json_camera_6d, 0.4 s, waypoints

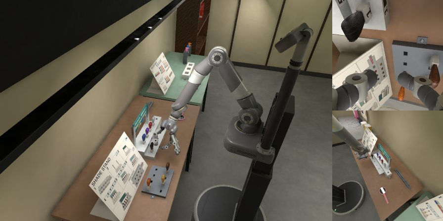R -37 223 1577, -44 89 12, 88 45 -17, 29, tips 0 -27 175, 30 124 157, 0 25 178, -30 124 157. Base. Camera 2100, 3 -81 -58
{"arm": {"position": [-0.037, 0.223, 1.577], "rotation": [0.202, -0.031, 0.979, 0.876, 0.452, -0.167], "gripper": 0.029, "thumb": [0.000, -0.027, 0.175], "index": [0.030, 0.124, 0.157], "middle": [0.000, 0.025, 0.178], "ring": [-0.030, 0.124, 0.157]}, "base": [0.000, 0.000, 0.000]}

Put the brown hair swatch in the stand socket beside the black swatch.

{"arm": {"position": [0.020, 0.303, 1.505], "rotation": [0.200, 0.061, 0.978, 0.865, 0.458, -0.205], "gripper": 0.027, "thumb": [0.000, -0.027, 0.175], "index": [0.030, 0.123, 0.158], "middle": [0.000, 0.025, 0.178], "ring": [-0.030, 0.125, 0.157]}, "base": [0.000, 0.000, 0.000]}
